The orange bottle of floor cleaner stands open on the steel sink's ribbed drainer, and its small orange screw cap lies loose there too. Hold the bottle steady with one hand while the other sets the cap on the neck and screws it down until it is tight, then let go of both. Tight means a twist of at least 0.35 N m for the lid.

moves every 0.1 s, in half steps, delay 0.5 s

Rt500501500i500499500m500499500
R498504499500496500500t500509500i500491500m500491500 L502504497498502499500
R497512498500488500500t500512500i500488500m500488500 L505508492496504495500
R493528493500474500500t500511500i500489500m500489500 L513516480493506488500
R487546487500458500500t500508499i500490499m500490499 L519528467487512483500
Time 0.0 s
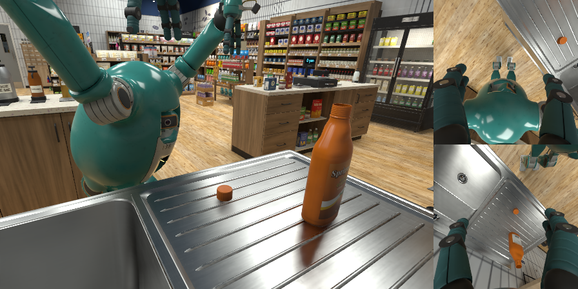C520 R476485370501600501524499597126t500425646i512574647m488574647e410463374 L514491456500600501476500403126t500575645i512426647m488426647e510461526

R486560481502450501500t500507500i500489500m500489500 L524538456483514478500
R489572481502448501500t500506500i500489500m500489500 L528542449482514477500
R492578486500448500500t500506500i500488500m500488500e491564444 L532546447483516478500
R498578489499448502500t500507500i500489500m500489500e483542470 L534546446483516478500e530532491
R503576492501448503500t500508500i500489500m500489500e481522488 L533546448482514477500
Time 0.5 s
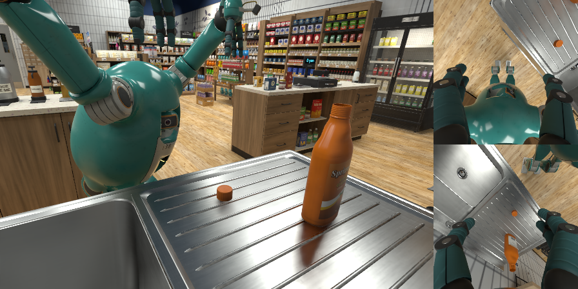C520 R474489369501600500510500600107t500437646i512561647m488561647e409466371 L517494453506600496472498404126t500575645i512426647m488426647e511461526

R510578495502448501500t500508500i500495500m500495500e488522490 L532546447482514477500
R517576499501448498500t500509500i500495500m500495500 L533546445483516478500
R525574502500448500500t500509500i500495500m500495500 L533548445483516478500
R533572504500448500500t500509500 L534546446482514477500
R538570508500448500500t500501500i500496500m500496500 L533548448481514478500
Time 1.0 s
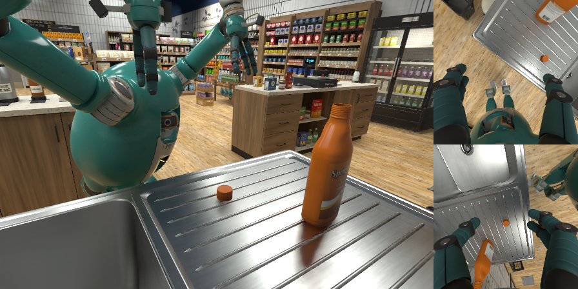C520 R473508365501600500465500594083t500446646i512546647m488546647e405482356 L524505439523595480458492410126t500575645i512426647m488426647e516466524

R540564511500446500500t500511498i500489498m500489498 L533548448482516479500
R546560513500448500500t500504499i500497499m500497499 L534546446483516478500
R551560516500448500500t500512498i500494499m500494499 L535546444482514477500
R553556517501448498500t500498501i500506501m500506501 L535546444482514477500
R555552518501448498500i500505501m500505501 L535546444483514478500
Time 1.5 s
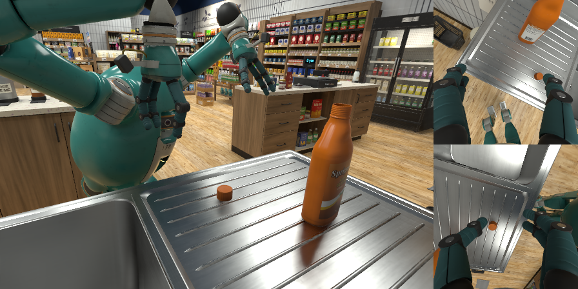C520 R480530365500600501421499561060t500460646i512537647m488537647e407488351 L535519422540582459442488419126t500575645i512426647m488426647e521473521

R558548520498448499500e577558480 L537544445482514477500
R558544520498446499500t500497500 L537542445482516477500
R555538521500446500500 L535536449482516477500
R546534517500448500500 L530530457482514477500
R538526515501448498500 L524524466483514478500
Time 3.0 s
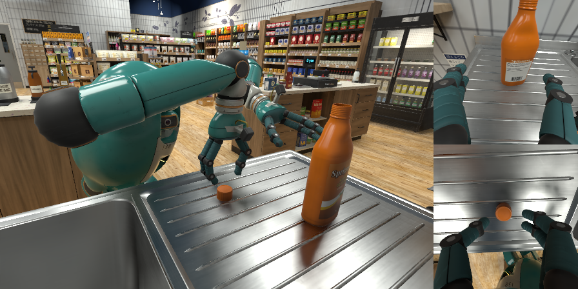C520 R511560377500600500415500447056t500463645i512535647m488535647e447519340 L555543389549534419414500448126t500575645i512426647m488426647e534506510

R502540511 L499524428t500498501i500502501m500502501
R501542506 L511528419t500490503i500508502m500508502e468526420
R501536503t500504500i500496500m500496500 L527528425t500498501i500502501m500502501
R501524503t500505500i500495500m500495500 L530526438500500500500t500492501i500507501m500507501
R499514502t500505500i500495500m500495500 L526522455t500503498i500499499m500499499
R500508500t500505500i500495500m500495500 L519512470t500500498i500501498m500501498
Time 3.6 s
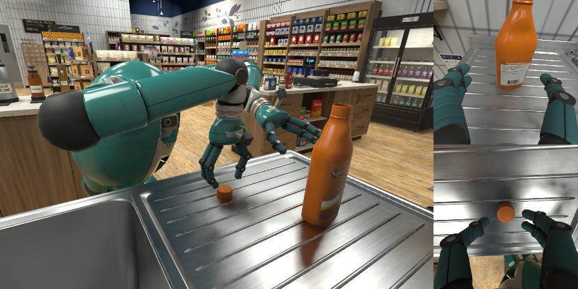C520 R511565379500600499415500447056t500463645i512535647m488535647e448521340 L554546381549534420414500448121t500570646i512432647m488432647e532508503

Rt500505500i500495500m500495500 L512506481t500500498i500500498m500500498
Rt500505500i500495500m500495500 Lt500497499i500502499m500502499
Rt500505500i500495500m500495500 Lt500496500i500504500m500504500
Rt500505500i500495500m500495500 Lt500496500i500505500m500505500
Rt500505500i500495500m500495500 Li500505500m500505500
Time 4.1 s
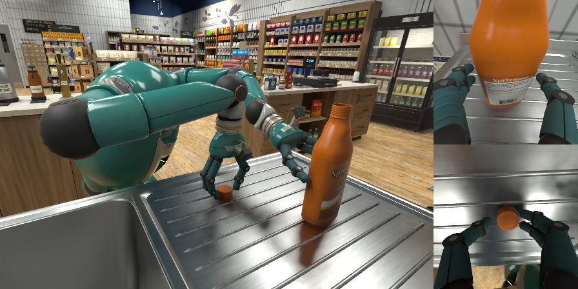C520 R511572380500600500415500447047t500467645i512531647m488531647e448524340 L560553364548534420414500448110t500564647i512437648m488437648e523516485

Rt500500499i500499500m500495500 Lt500497500i500505500m500505500
R500498500t500506498i500495498m500496498 Li500505500m500505500
R500488500500492500500t500518494i500486496m500488496 Lt500498500i500505500m500505500
R500476500500482500500t500528489i500479493m500481493 Lt500497500i500505500m500505500
R503452499500464500500t500529487i500478492m500479492 Lt500502500i500505500m500505500
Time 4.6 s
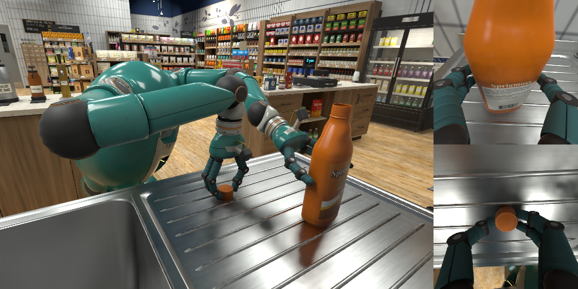C520 R512572380500600500415500447034t500473646i512525647m488524647e448524340 L561553362549534419414500448102t500560646i512441647m488441647e521517482

R505430496502448501500i500476491 Lt500498500i500502500m500502500
R510414495502442501500t500522491i500480493m500483494e515460507 Lt500485501i500510501m500510501
R515406491502442501500t500520493i500481494m500484495e515442510 Lt500472499i500518500m500518500
R520402487500442500500t500523491i500479493m500482494e519442515 Lt500466498i500525499m500525499e499498497
R525404483500442500500t500526489i500477492m500480493e524448518
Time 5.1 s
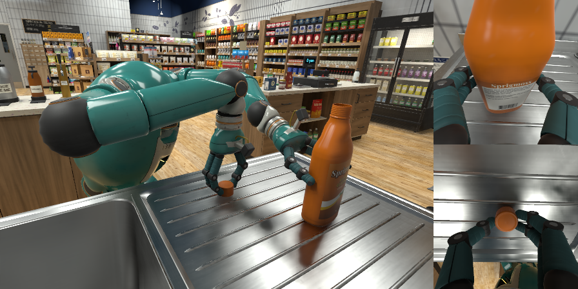C520 R512568380500600499421500439030t500476645i512524647m488522646e448523340 L561553362549534420414500448094t500558646i512447646m488447646e521517482

R529406481502442501500t500528488i500476491m500479492e529450521 L496498502500502500500t500466497i500527498m500528498
R535404479503442499500e530448524 L492494505500508500500m500527498
R536406480501440498500e527438529 L480492509500516500500
R536408480500440500500e524424537 L469490516500520500500
R542414475500442500500e524422544 L465490518500522500500
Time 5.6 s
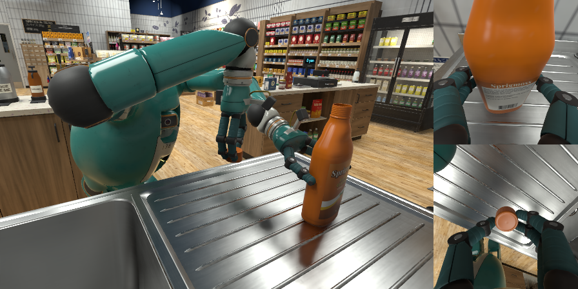C520 R516543377500600500465500406030t500476645i512524647m488522646e452512343 L561553362549534419414500448090t500556646i512449647m488448647e521517482

R551422468499442497500e529424552 L468490517500524500500
R559438464499440497500e537438557 L471496515498522499500
R562456462499440497500e550456560 L478500512498518499500
R556476464499440497500e552476552 L485502509500512500500
R547490471498444496500e548488545 L491500506500508500500
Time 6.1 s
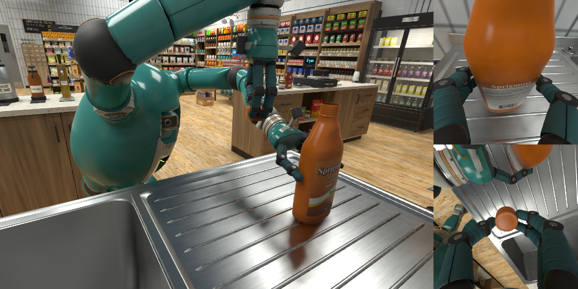C520 R525517371499600500520501402030t500476645i512524647m488522646e460495350 L556553365538535414409500459090t500556646i512449647m488449647e524515487

R532498480497458498500e533496533
R519500489498472499500
Rt500525490i500478492m500481493 L497500501
R503502499498496499500t500519493i500482494m500486495
hold
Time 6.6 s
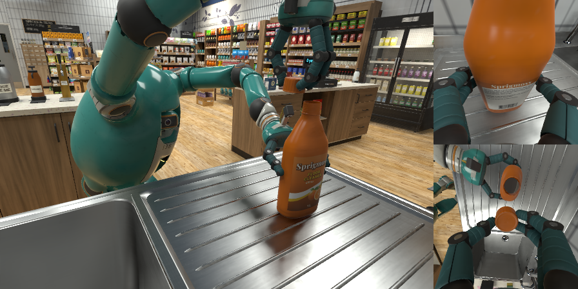C520 R539505363500600501565501424030t500476645i512524647m488522646e472481365 L550553368525534409403500474090t500556646i512449647m488449647e528513493

hold
hold
hold
hold
hold
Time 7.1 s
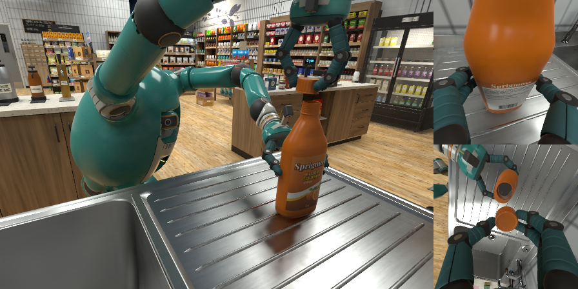C520 R544505360500600500581500441030t500476645i512524647m488522646e478480371 L550553368523534409403500475090t500556646i512449647m488449647e528513494

hold
R505502508
R511504516502500501500
R518506528
R523508534 L499500502
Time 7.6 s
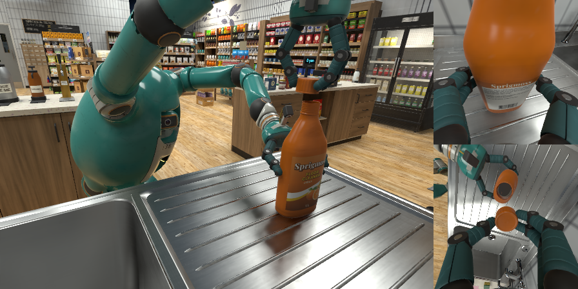C520 R544504360500600499581499441030t500476645i512524647m488522646e477480370 L550553368523534409403500475090t500556646i512449647m488449647e528513494

R521512530
R515516524
R509516513
R504512505
hold
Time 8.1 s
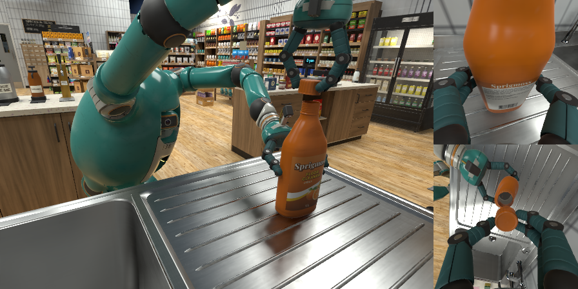C520 R547506364500600500581500441030t500476645i512524647m488522646e480480372 L550553368523534409403500475090t500556646i512449647m488449647e528513494

hold
hold
hold
R500500500
R500504500
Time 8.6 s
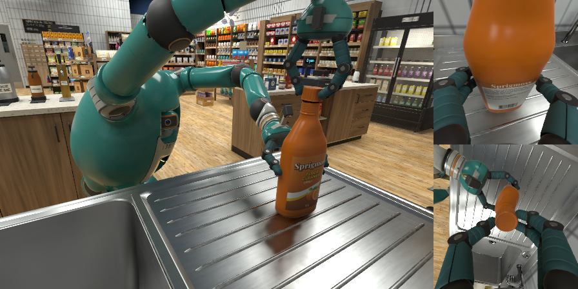C520 R551509369500600500581500441030t500476645i512524647m488522646e482482373 L550553368523534409403500476090t500556646i512449647m488449647e528513494

R500508500
R500510500
R499510502
R499508502
R500508500
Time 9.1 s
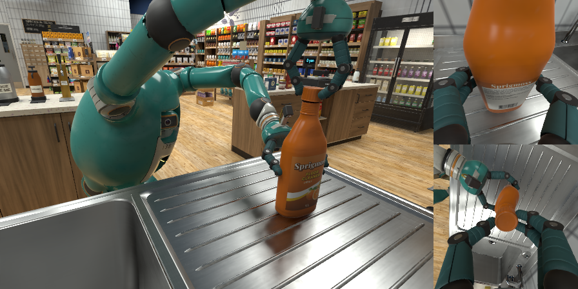C520 R551509368500600500581500441030t500476645i512524647m488522646e482482373 L550553368523534409403500476090t500556646i512449647m488449647e528513494

R498510499
R498510499
R500510500
R500508500
hold
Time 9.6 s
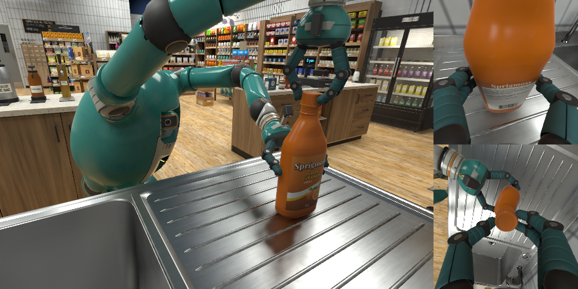C520 R551512369500600500581500441030t500476645i512524647m488522646e481483371 L550553368523534409403500475090t500556646i512449647m488449647e528513494

R499500502
hold
hold
R500500500502504501500
R500500500502522501500
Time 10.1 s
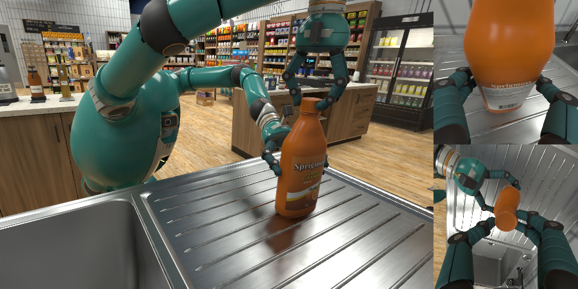C520 R551515368500600500581500441030t500476645i512524646m488522646e480484370 L549553368523534409403500476090t500556646i512449647m488449647e528513494

R499502502499544502500
R498504503499566502500
R499504502501582503500
R500502500502590501500t500523491i500480493m500484495
R501502503502590501500t500526489i500478492m500482494
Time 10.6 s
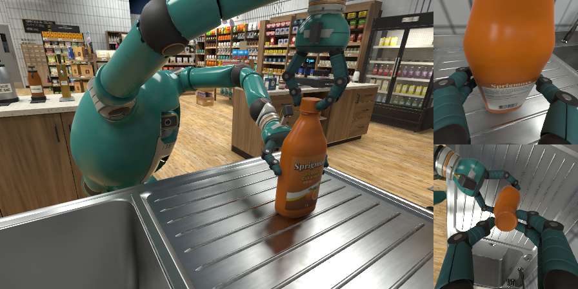C520 R551515368500600501578500438030t500475645i512524646m488522646e480484370 L549553368523534409403500476090t500556646i512449647m488449647e528513494

R501502503501590503500t500528488i500477491m500481493
R502502501501590503500t500526489i500478492m500481494
R502502501499590502500t500528488i500476491m500480493
R502502501500590500500t500525489i500479492m500482494
R502502501500590500500t500528488i500477492m500480493
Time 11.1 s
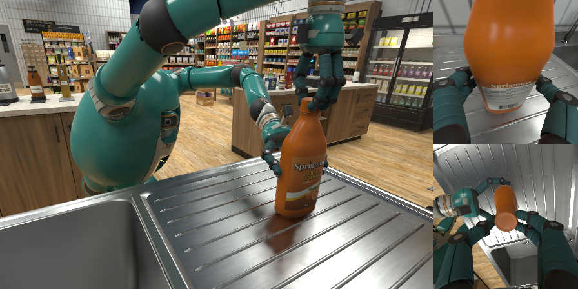C520 R551515369500600500520500402030t500476645i512524646m488521646e480484370 L549553368523534409403500476090t500556646i512449647m488449647e528513494

R500502500500590500500
R502502501502588501500
R501502498502590501500
R501502498499590502500
R501502498499590502500
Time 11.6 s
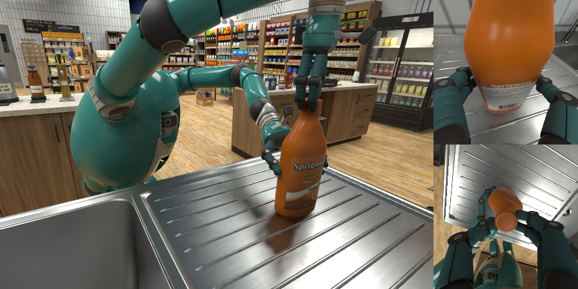C520 R551515369500600500446500416030t500476645i512524646m488521646e480483370 L549553368523534409403500476090t500556646i512449647m488449647e528513494

R501500498500590500500
R501502498500590500500
R499502497500590500500t500525490i500479493m500483494
R499500497501588503500t500521492i500482494m500486496
R499502497501590503500t500524490i500480493m500484494
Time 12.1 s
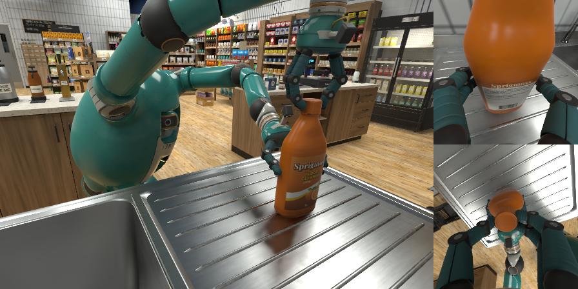C520 R551515369500600500400500493030t500476645i512524646m488521646e480482371 L549553368523534409403500476090t500556646i512449647m488449647e528513494

R501502498500590500500
R498502499500590500500
R498502499499588502500t500527489i500477492m500481494
R499502497499584502500t500528488m500480493
R501502498502574501500
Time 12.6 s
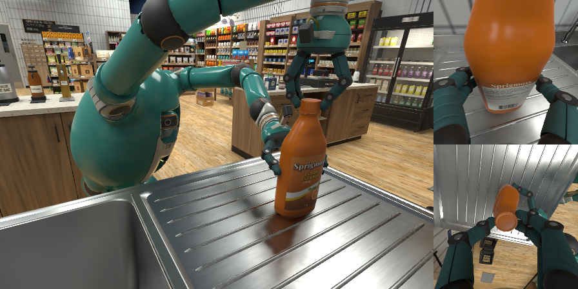C520 R551515369499600501429499570030t500476645i512524646m488521646e480482372 L549553368523534409403500476090t500556646i512449647m488449647e528513494

R498502499502562501500i500476491
R498502499499552502500
R498502499499542502500
R500502500500534500500
R500502500500530500500
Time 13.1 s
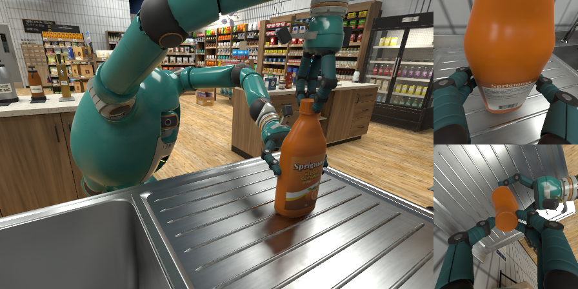C520 R551515368500600500496500600030t500476645i512524646m488521646e480481372 L549553368523534409403500476090t500556646i512449647m488449647e528513494

R498502499500524500500
R500502500500516500500
R500500500500510500500
R500502500500508500500
R500502500500510500500
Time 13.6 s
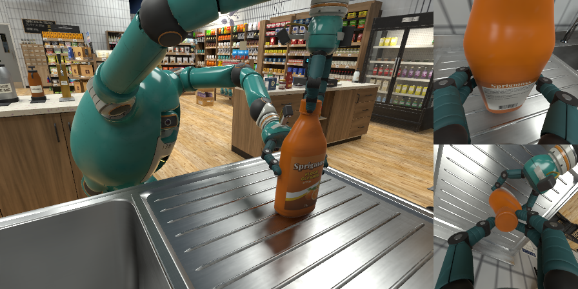C520 R551516368500600500544500590030t500476645i512523646m488522646e479480372 L549553368522534409403500476090t500556646i512449647m488449647e528513494

R500502500500510500500
R500502500500510500500
R500502500500512500500
R501500498500512500500
R500500500500496500500 L500498500500500500500
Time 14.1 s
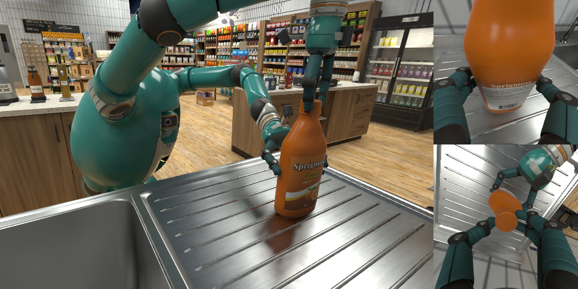C520 R551516368500600500553500585030t500476645i512523646m488522646e479480372 L549553368522534409403500477090t500556646i512449647m488449647e528513494

hold
hold
hold
hold
Rt500516494i500487496m500488496
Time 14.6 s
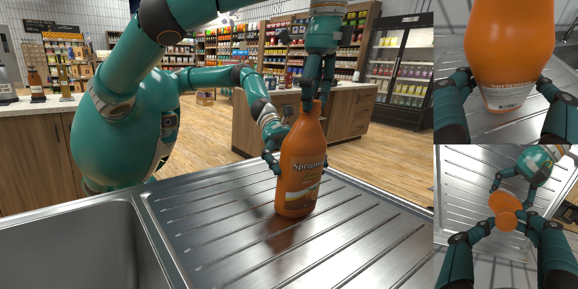C520 R551515368500600500559500581030t500476645i512523646m488522646e479480372 L549553368521534408403500477090t500556646i512449647m488449647e528513494

Rt500502500i500499500m500499500
Rt500499500i500501500m500501500
Rt500498500i500502500m500502500
Rt500497500i500503500m500503500
Rt500497500i500504500m500503500
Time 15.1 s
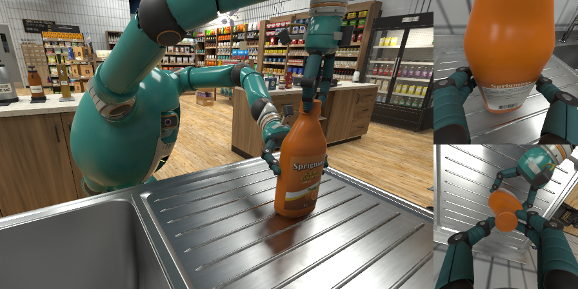C520 R551515368500600500556500583030t500476645i512523646m488522646e479480372 L549553368521534408403500478090t500556646i512449647m488449647e528513494

Rt500497500m500503500
Rm500503500
Rm500503500
hold
R500496500t500493500i500507500m500508500
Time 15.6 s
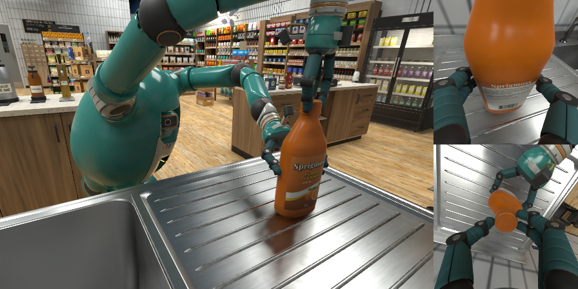C520 R551516368500600500556500583037t500472645i512526646m488525646e479480372 L549553368521534409403500477090t500556646i512449647m488449647e528513494

R500488500t500486500i500514500m500514500
R499472502
R499454502
R486450500 L502496501500498500500
R461458499 L507492497500494500500
R437472495 L518488490500484500500
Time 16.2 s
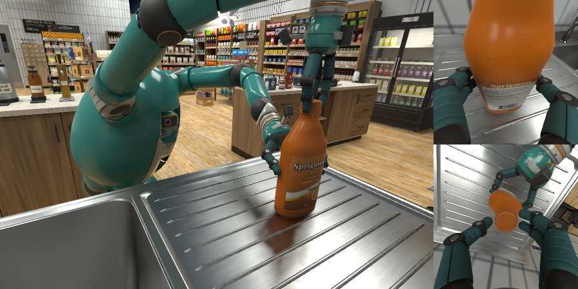C520 R551515368500600500557500582049t500466645i512532647m488532647e479480372 L549553368522534409403500477090t500556646i512449647m488449647e528513494

R424488497 L532486483500474500500
R425500499502500501500 L539490480498470499500
R432502499 L538496481498472499500
R446502499 L530502486500478500500
R464500501 L520500491500484500500
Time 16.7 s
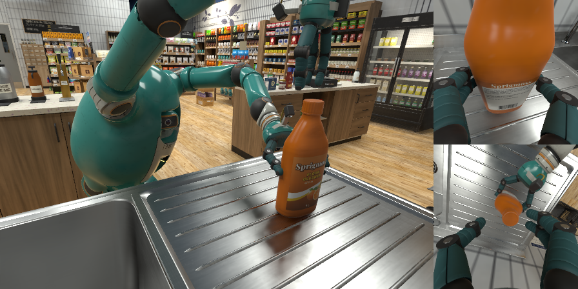C520 R545504368500600500557500582070t500456645i512542647m488543647e478476374 L551553368525535410404499473090t500556646i512449647m488449647e528513493

R480498502 L509502496500490500500
R492500502
R497500501
L499498502
hold
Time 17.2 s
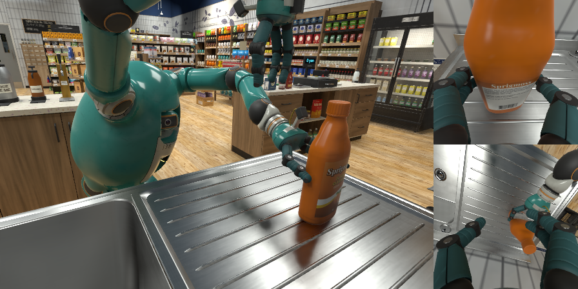C520 R528503367500600500557500582070t500456645i512543647m488543647e459475361 L561553363545535418413500451090t500556646i512449647m488449647e523516484

L500500500t500480500i500515500m500515500
Lt500498500i500501500m500501500
Lt500501500i500499500m500499500
Lt500502500i500497500m500497500
Lt500503500i500497500m500497500
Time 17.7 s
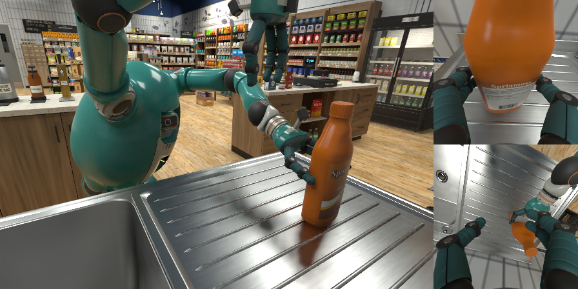C520 R526503367500600500557500582070t500456645i512543647m488543647e457476360 L561553362548535419414500449090t500556646i512449647m488449647e521517482

Lt500504500i500495500m500495500
Lt500502500
Lt500499500
Lm500499500
hold
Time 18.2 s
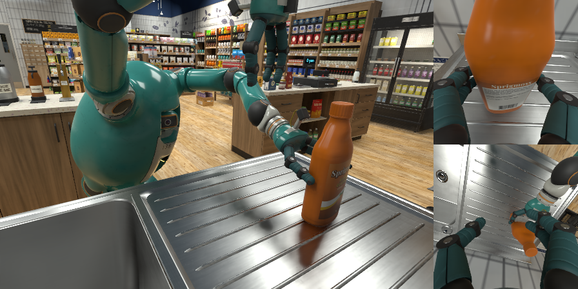C520 R526503367500600500557500582070t500456645i512543647m488543647e457476360 L561553362548534419414500449096t500559645i512447647m488446647e521517482

L498500503t500506500i500493500m500493500
L494496510t500515500i500484500m500485500
L487492520t500512501i500488501m500489501
L478484534i500491500m500491500
L473478547t500503500
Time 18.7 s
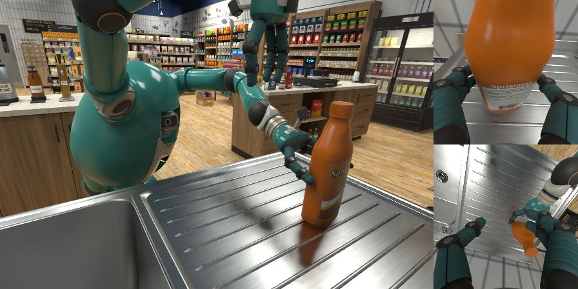C520 R526503367500600500557500582070t500456645i512543647m488543647e457476360 L561553362548534419414500449100t500560645i512442647m488442647e521517482

L467474555e528468556
L464474560e526466557
L463474562e523470557
L465476558e517472551
L468476551e511472545
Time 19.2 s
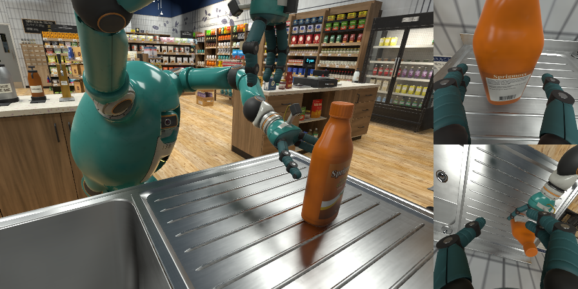C520 R526503367500600500557500582070t500456645i512543647m488543647e457476360 L558551368548535419414499449126t500573646i512427647m488427647e525515487

L474484540501502498500e507480533
L483490527
L491492513500500500500
R500502500 L497498505
hold
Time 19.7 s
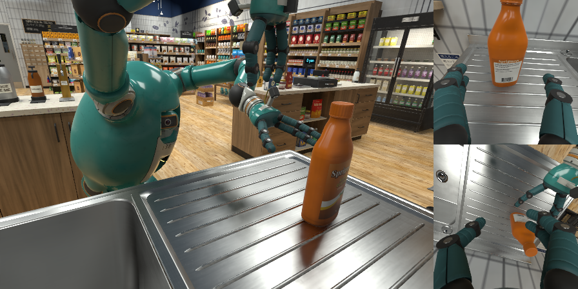C520 R526503367500600500557500582070t500456645i512543647m488543647e457476360 L548544384548534419414499449126t500575646i512426647m488426647e532507503

hold
hold
hold
hold
hold
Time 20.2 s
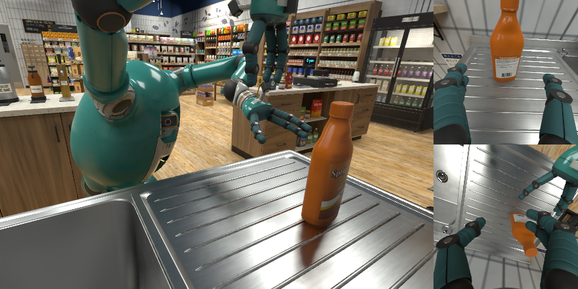C520 R526503367500600500557500582070t500456645i512543647m488543647e457476360 L545541390548534419414500449126t500575646i512426647m488426647e533504509

hold
hold
hold
hold
hold
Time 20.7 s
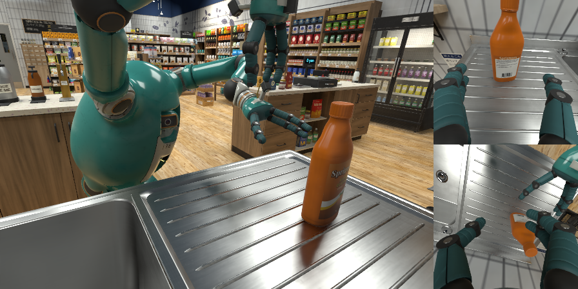C520 R526503367500600500557500582070t500456645i512543647m488543647e457476360 L545541390548534419414500449126t500575646i512426647m488426647e533503509

hold
hold
hold
hold
hold
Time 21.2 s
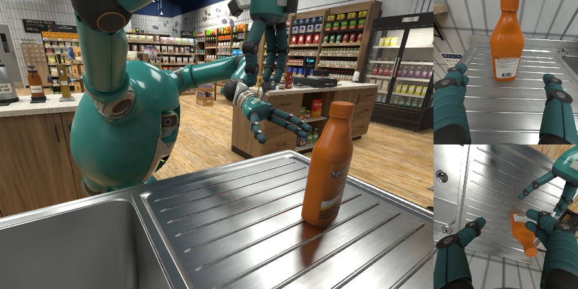C520 R526503367500600500557500582070t500456645i512543647m488543647e457476360 L545541390548534419414500449126t500575646i512426647m488426647e533503509

done
